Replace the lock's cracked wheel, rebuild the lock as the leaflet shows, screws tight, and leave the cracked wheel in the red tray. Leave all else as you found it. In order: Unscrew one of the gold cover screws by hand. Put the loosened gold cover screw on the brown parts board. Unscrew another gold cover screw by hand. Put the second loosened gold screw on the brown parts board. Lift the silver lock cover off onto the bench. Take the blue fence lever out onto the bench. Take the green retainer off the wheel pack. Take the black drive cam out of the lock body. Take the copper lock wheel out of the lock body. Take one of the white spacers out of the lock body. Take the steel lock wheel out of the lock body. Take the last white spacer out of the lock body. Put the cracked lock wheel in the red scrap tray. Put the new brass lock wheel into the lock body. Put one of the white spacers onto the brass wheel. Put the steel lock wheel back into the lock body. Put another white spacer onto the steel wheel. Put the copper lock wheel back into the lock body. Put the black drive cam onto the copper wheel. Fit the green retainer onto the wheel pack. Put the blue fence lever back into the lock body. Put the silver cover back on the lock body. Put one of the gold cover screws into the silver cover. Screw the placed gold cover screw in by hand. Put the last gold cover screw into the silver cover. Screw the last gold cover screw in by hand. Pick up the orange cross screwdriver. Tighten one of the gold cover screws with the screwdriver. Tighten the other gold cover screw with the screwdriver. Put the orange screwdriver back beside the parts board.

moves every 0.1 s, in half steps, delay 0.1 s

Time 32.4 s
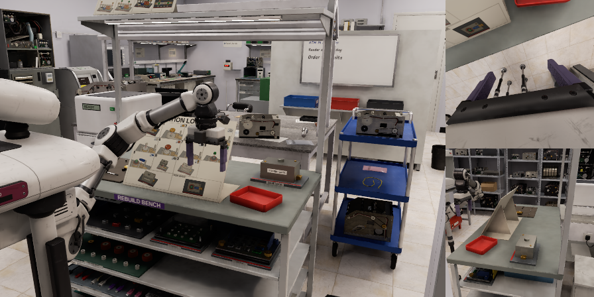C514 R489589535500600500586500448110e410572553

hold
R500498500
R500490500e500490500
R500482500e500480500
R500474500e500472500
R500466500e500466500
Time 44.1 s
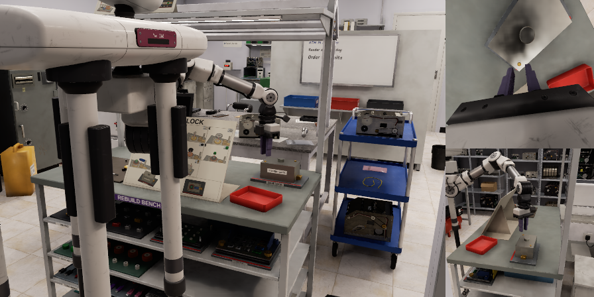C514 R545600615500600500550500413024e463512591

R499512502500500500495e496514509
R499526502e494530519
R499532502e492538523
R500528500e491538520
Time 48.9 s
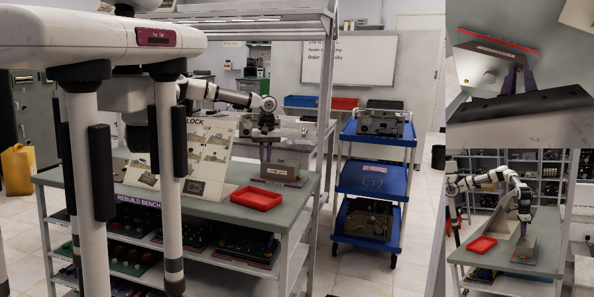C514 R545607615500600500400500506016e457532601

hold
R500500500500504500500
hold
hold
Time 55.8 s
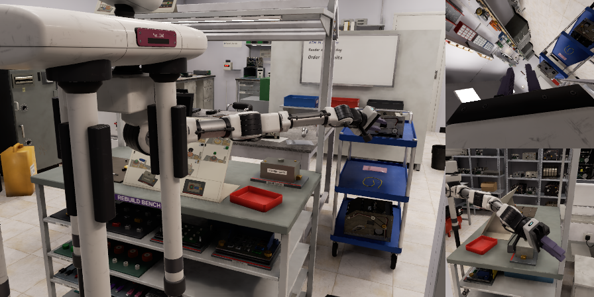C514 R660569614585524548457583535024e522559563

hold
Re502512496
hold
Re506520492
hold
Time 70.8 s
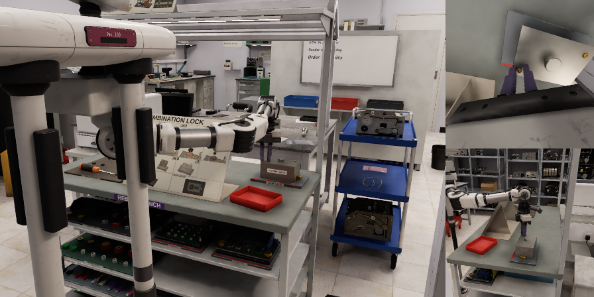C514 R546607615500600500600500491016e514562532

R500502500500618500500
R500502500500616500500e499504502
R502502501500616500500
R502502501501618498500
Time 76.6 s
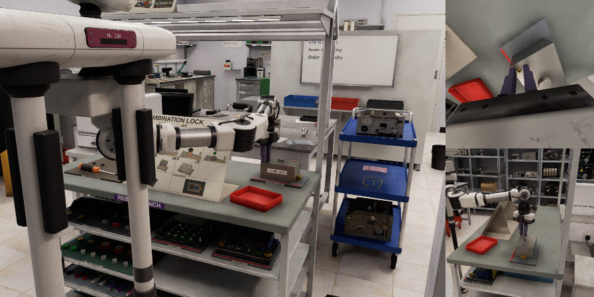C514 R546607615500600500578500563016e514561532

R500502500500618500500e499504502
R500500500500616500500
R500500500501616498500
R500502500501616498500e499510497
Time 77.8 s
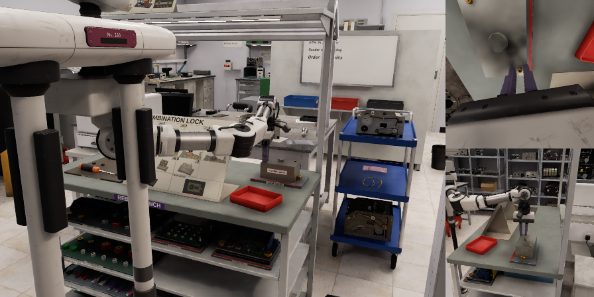C514 R546607615500600500461500408016e513566533

R500500500500616500500
R500500500501616498500
R499500502501608498484e498508504
R499500502500568500500
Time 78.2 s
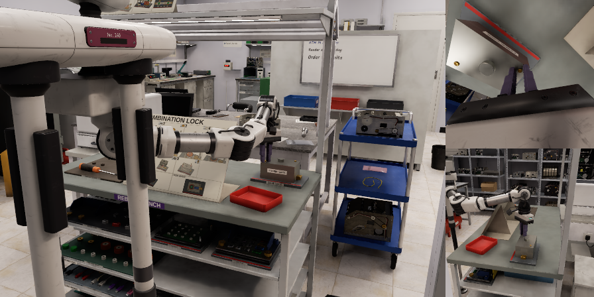C514 R546607615500600500404500473016e513568534

R500500500500524500500
R500502500500504500500
hold
hold
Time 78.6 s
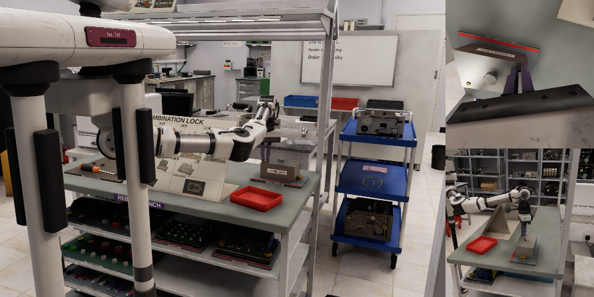C514 R546607615500600500400500503008e513569534

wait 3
R501500498500452500500
R501500498500402500500
R501500498500384500500e505484494
R501500498500382500500
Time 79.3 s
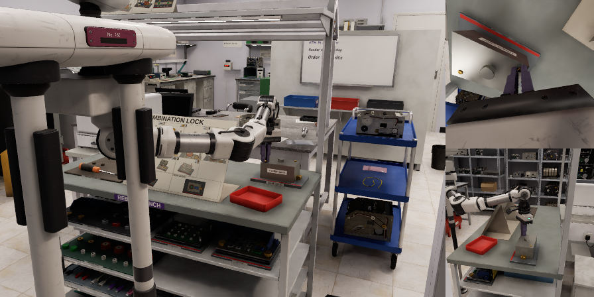C514 R546607615500600500405500467008e513568534

R501500498498382499500
R503500499498384499500e502488496
R503500499500384500500
R503500499500384500500
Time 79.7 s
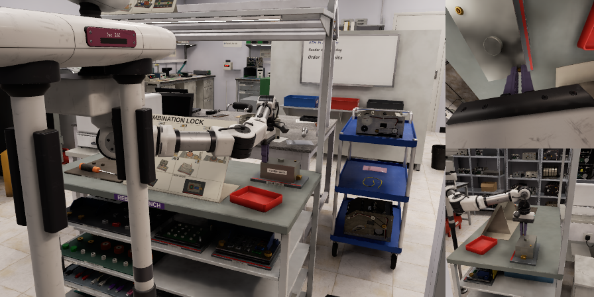C514 R545607615500600500466500406008e514566533

R503500499498384499500e502488496
R503500499498382499500
R504500502498382499500
R504500502500384500500e502486501
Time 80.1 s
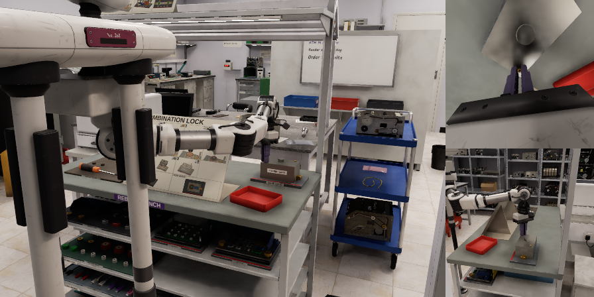C514 R545607615500600500551500414008e514564532

R504500502500384500500
R502500501500382500500
R501500503500382500500e500494500
R501500503500384500500
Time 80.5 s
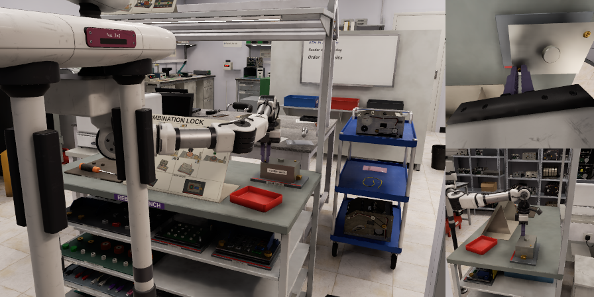C514 R546607615500600500599500485008e514562532

R501500503500384500500e500492500
R501500503500382500500
R499500502500382500500e501492498
R499500502500384500500
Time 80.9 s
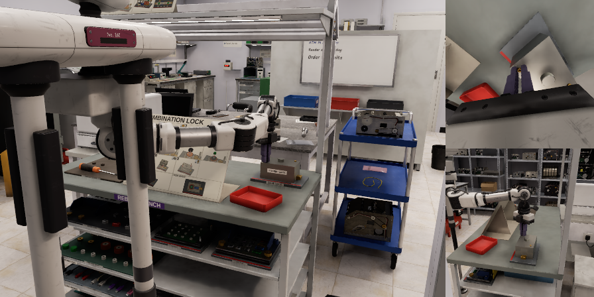C514 R546606615500600500574500567008e514561532

R499502502500384500500
R500502500500382500500e502492501
R498502499500382500500
R498502499497384501500
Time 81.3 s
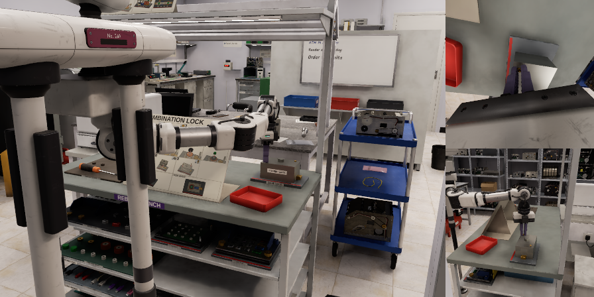C514 R546606615500600500495500600008e514559531

R498502499497384501500e499496502
R498502499499390502510
R499502497500432500508
R499502497500486500500
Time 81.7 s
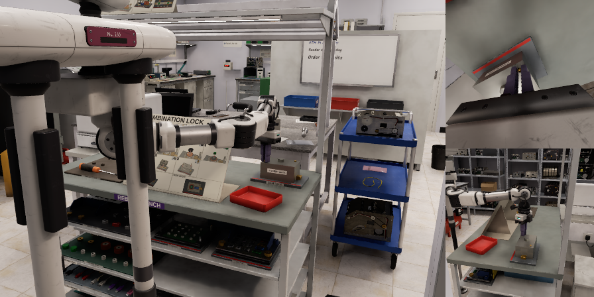C514 R546606615500600500421500561008e514559532

R499502497499544502500e501496503
R499502497499590502500
R500500500500610500500
R500500500501614498500e501504503
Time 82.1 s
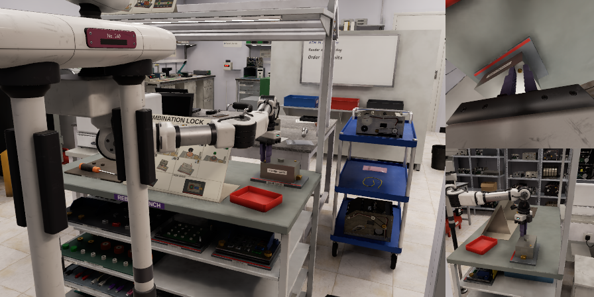C514 R546607615500600500438500578016e514559531

R500500500500614500500
R501500498500614500500e500500500
R500500500500614500500
R500500500500614500500
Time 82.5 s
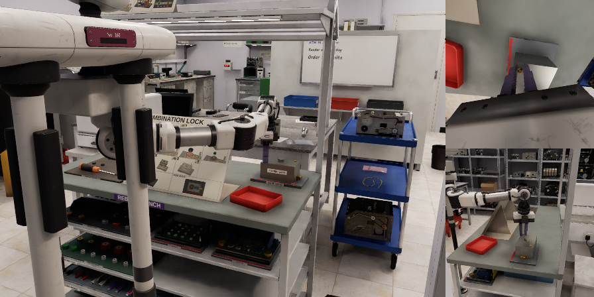C514 R546607615500600500519500598016e514560531

R500500500500614500500e499506502
R500500500501614498500
R500500500501614498500e501502503
R500500500500612500500
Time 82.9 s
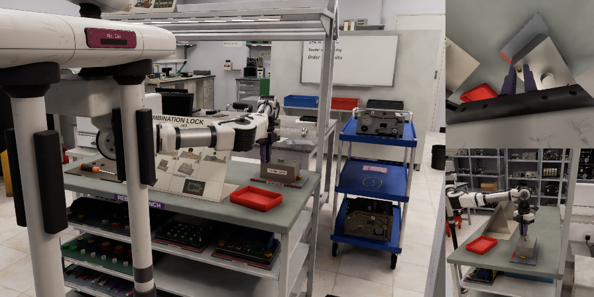C514 R546607615500600500587500549016e514561532

R500500500500612500500
R500500500500614500500e498508504
R500500500500614500500
R500500500503614499500e502502501
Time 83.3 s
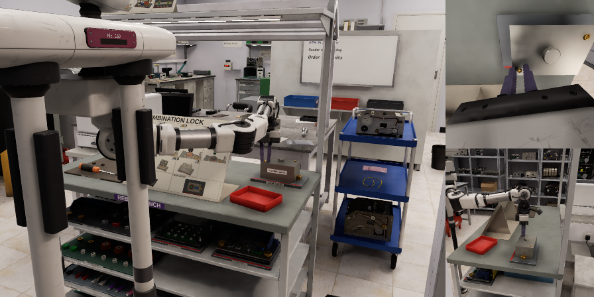C514 R546607615500600500594500466016e514563532

R500502500503614499500
R500500500500614500500
R500500500500614500500e498506504
R500500500500612500500
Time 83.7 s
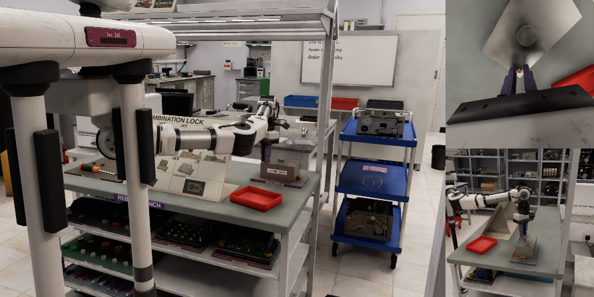C514 R546607615500600500535500406016e514564532

R500500500500612500500
R500500500501614498500e499508502
R500500500501614498500
R500500500502606501484
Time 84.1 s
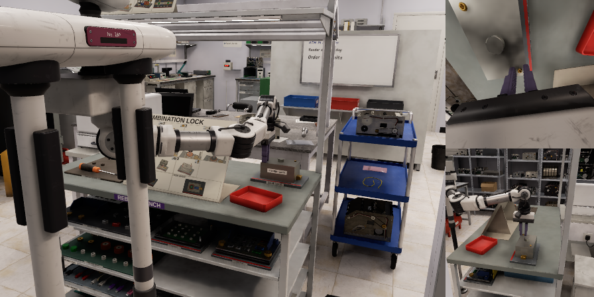C514 R546607615500600500452500412016e513566533

R500500500502566501500e500504500
R500500500500524500500
hold
hold
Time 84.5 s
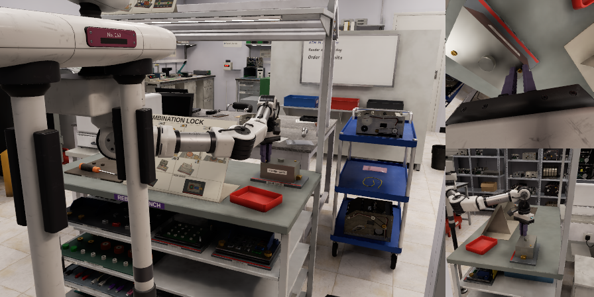C514 R546607615500600500415500447009e513567533

hold
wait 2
R499500502500452500500
R499500502500404500500
R499500502500388500500e502486495
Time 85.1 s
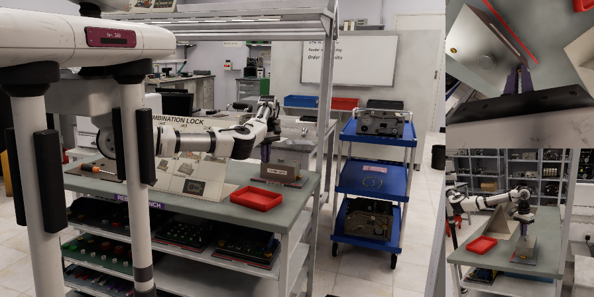C514 R546607615500600500423500436008e513567533

R499500502500386500500
R499500502500386500500
R499500502500386500500e502490496
R500500500498386499500
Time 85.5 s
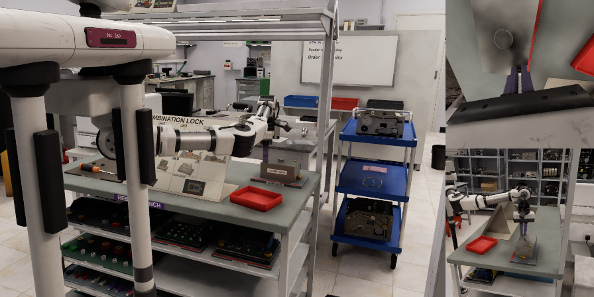C514 R546606615500600500498500400008e514565533

R500500500497386501500
R500500500497386501500e500488500
R499500502500386500500
R500500500500386500500
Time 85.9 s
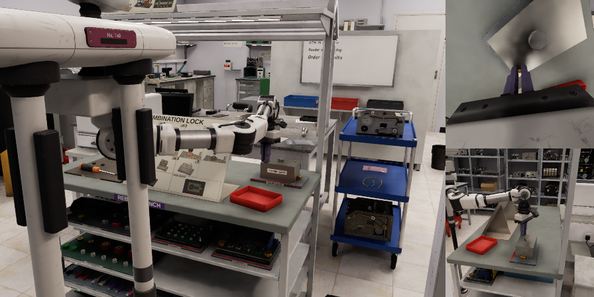C514 R546606615500600500575500434008e514563532

R500500500499386502500e500496500
R500500500499386502500
R500500500500386500500e502488496
R500500500500386500500
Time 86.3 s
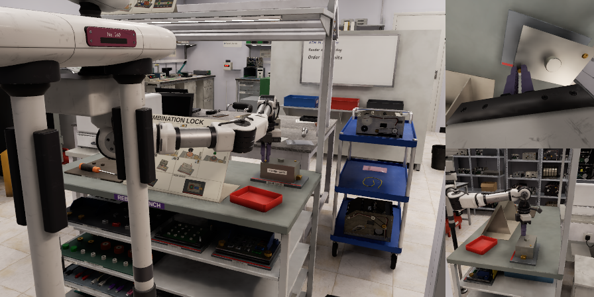C514 R546606615500600500599500514008e514562532

R500500500498386499500
R500502500498386499500
R500500500500388500500e502492496
R500500500500388500500
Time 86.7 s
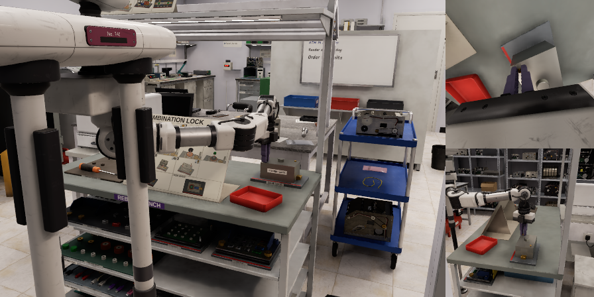C514 R546606615500600500553500585008e514560532

R500500500500386500500
R500500500499386502500e500494500
R500500500499386502500
R500500500500386500500
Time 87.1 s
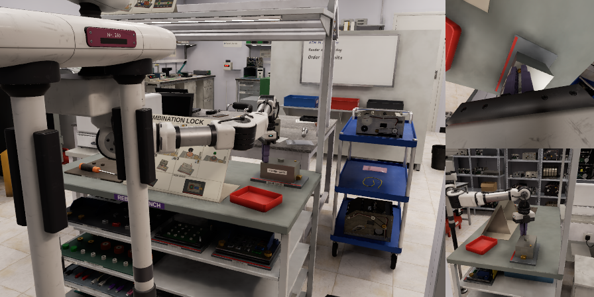C514 R546606615500600500471500596008e514559531

R500502500500394500500
R500498500500434500500e502490501
R500496500
hold
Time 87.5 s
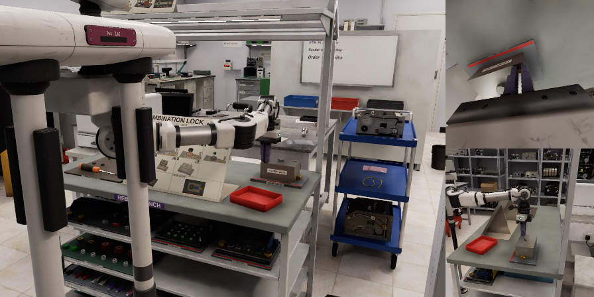C514 R546606615500600500415500553008e514558531

R500498500500500500500
hold
hold
R502494501
R500484500
